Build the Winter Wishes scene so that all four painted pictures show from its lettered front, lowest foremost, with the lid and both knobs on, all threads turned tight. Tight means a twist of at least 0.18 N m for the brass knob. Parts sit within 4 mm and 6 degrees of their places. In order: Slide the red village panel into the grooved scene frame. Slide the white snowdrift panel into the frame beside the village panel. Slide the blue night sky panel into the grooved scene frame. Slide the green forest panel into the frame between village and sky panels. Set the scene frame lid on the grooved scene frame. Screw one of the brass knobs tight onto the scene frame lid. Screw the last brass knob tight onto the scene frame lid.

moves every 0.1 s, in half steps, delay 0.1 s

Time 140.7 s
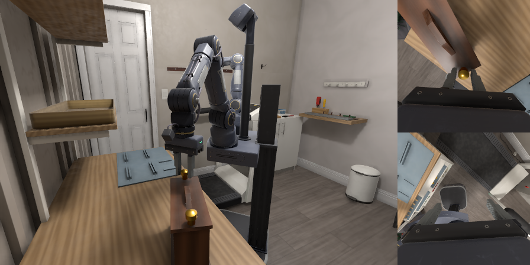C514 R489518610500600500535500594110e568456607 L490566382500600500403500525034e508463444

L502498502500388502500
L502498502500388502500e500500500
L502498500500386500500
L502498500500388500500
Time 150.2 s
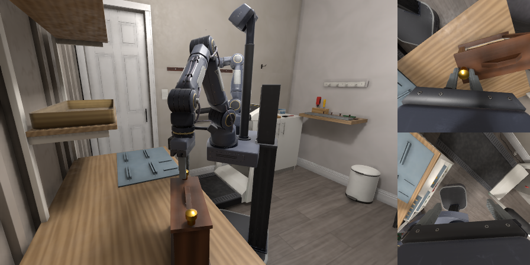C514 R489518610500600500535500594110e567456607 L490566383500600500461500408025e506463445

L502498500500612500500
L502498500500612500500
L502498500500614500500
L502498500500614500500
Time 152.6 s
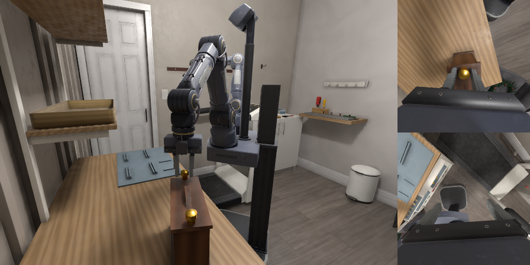C514 R489518610500600500535500594110e567456607 L490566382500600500600500495034e514463442

L504500502500492500500
L504500502500454500500
L502498500500412500500
L502498500500390500500
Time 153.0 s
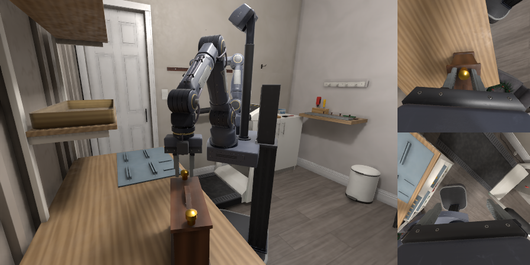C514 R489518610500600500535500594110e567456607 L490566383500600500598500518034e513463442

L502498500500386500500
L502498502500384500500
L502498502500388500500
L502500500500388500500
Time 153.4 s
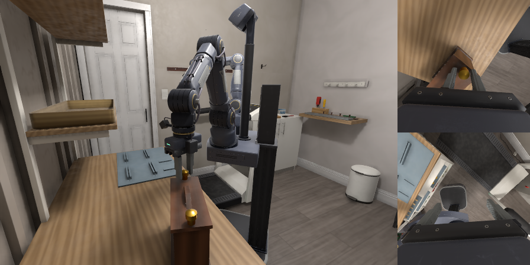C514 R489518610500600500535500594110e567456607 L490566383500600500553500585034e512463443

L502500500500388500500
L502498500500386500500e500500500
L502498502500386500500
L502498502500388500500
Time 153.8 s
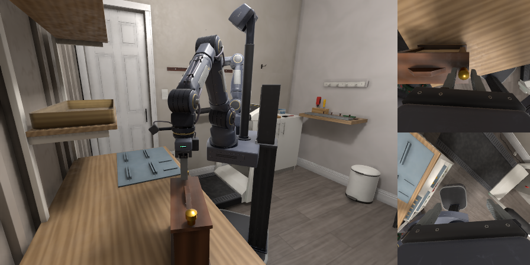C514 R489518610500600500535500594110e567456607 L490566382500600500472500596034e511463443

L502498502500388500500
L502500500500388500500
L502500500500388500500
L502498500500386500500
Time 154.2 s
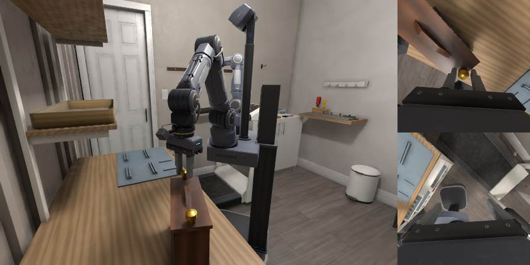C514 R489518610500600500535500594110e567456607 L490566382500600500410500544034e509463444

L502498502500388500500
L502498502500388500500
L502498502500386500500
L502498500500388502500
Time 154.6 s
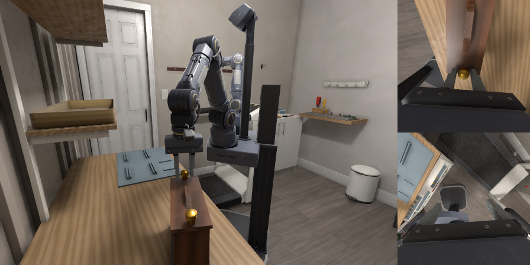C514 R489518610500600500535500594110e567456607 L490566383500600500407500463034e507463445

L500498500500388502500
L502500500500386500500
L502500502500388500500
L502498502500388500500e496500502
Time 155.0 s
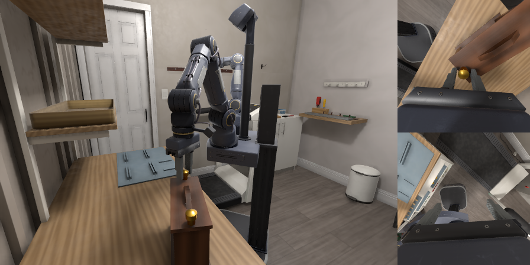C514 R489518610500600500535500594110e567456607 L490566382500600500464500407034e505463445

L502498502500386500500
L502498500500388500500
L502498500500394500500
L502498500500432500500
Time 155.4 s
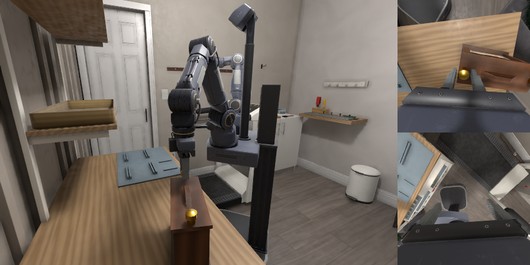C514 R489518610500600500535500594110e567456607 L490566383500600500545500410034e503464446

L502498500500474500500
hold
L502500500498502500466
hold
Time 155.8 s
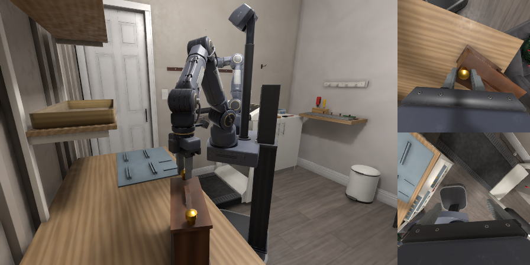C514 R489518610500600500535500594110e567456607 L490566382500600500562500422034e503464446

L502498502500500500500
hold
hold
hold
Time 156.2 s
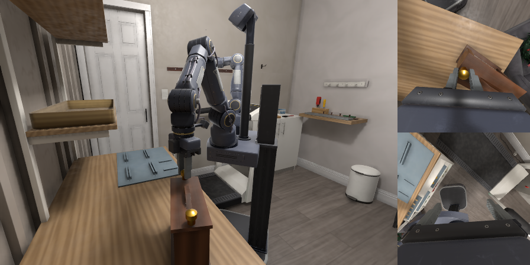C514 R489518610500600500535500594110e567456607 L490566382500600500562500421025e503464446

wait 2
L502498502500546500500
L502498502500594500500
L502498502500612500500
L502498502500614500500
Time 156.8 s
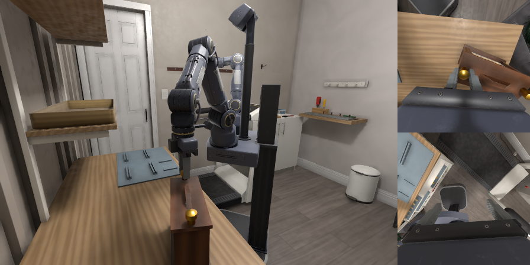C514 R489518610500600500535500594110e567456607 L490566382500600500523500403025e505463446

L502498502500614500500
L502498502500612500500
L502498500500614500500
L502498500500612500500
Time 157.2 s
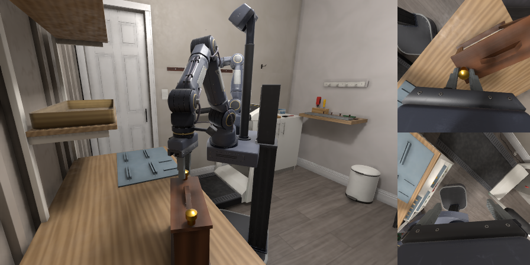C514 R489518610500600500535500594110e567456607 L490566383500600500444500417025e507463445

L502498500500614500500
L502498500500614500500
L500498500500614500500
L500498500500612500500
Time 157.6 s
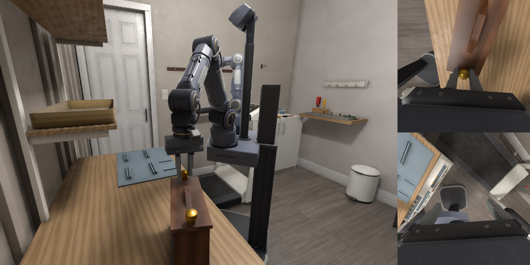C514 R489518610500600500535500594110e567456607 L490566383500600500401500487025e508463444

L500498500500612500500
L500498500500612500500
L500498500500612500500
L500498500500616500500
